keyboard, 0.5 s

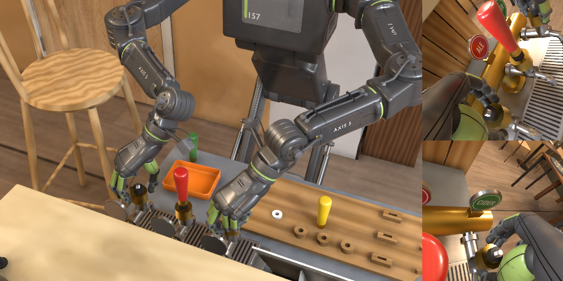R -175 830 802, 0 100 0, -91 0 -42, 40, tips 15 19 124, 24 74 125, 6 75 125, -10 40 66, -21 39 59. L 26 830 711, 0 100 1, 90 0 43, 40, tips 15 -19 124, 24 -75 125, 6 -74 125, -10 -40 66, -21 -39 60. Base. Camera 985, -1 65 76, 100 2 0

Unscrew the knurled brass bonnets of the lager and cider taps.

R> r1 s1 e23 x10 thumb 0 5 0 index 0 -4 0 middle 0 -3 0 L> s1 e22 x22 thumb 0 -5 0 index 0 7 0 middle 0 7 1
